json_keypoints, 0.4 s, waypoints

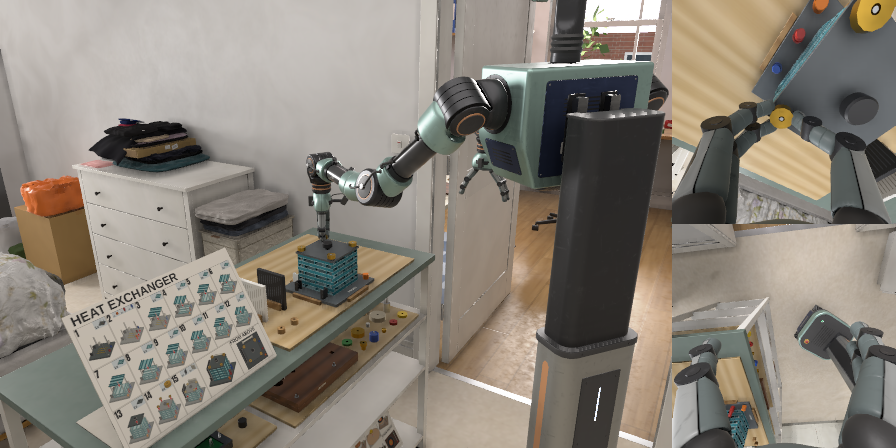R 583 -168 227, -1 0 -100, -83 -56 1, 126, tips 0 -80 143, 12 78 144, -12 79 144. L 595 407 154, 0 0 -100, -94 34 0, 14, tips 0 15 144, 12 -18 146, -12 -14 145. Base. Camera -940 847 759, 90 -28 -33, -31 -95 -3
{"right": {"points": [583.7, -167.4, 346.6, 643.5, -127.2, 226.0, 522.3, -208.9, 227.2], "thumb": [0.0, -79.9, 142.7], "index": [11.5, 78.5, 143.9], "middle": [-11.5, 78.8, 143.9]}, "left": {"points": [594.2, 406.7, 273.9, 578.4, 413.1, 153.9, 610.8, 401.5, 153.9], "thumb": [0.0, 15.3, 143.7], "index": [11.5, -17.9, 146.2], "middle": [-11.5, -14.5, 144.9]}, "base": [0.0, 0.0, 0.000]}

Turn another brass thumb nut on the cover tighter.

{"right": {"points": [583.8, -167.6, 346.5, 643.5, -127.2, 225.9, 522.4, -208.9, 227.1], "thumb": [0.0, -79.0, 143.0], "index": [11.5, 78.8, 143.7], "middle": [-11.5, 79.1, 143.7]}, "left": {"points": [594.5, 406.4, 271.3, 588.7, 414.4, 151.3, 601.5, 399.0, 151.3], "thumb": [0.0, -2.5, 135.6], "index": [11.5, 1.7, 137.7], "middle": [-11.5, -4.1, 140.7]}, "base": [-0.1, 0.0, 0.000]}
